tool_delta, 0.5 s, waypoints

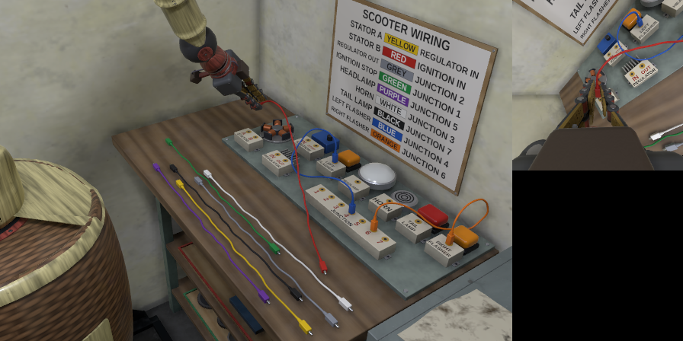R 2 627 1243, 46 75 48, 0 54 -84, 11. Base. Camera 806, 0 56 83, 100 0 0

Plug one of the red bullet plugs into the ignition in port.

R566488540509531457489
